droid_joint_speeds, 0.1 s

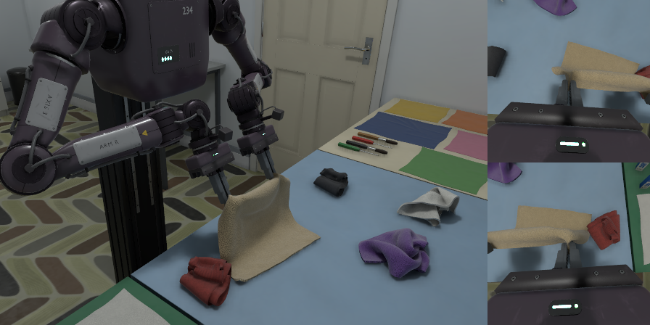R joints 16 41 -71 133 4 -91 71, 332 -61 926, 47 -1 -88, -1 -100 0, 4. L joints -4 45 -49 137 5 -84 57, 347 113 925, 47 0 -88, -1 -100 0, 4. Torso joints 805. Base. Camera 853 -688 1425, -53 72 -45, 80 60 2

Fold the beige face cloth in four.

[-0.01, -0.01, 0.03, 0.03, 0.01, -0.03, -0.03, 1.00, -0.27, -0.21, 0.57, 0.02, -1.18, -0.03, 0.71, 1.00, -0.011, 0.000, 0.000, 0.00]
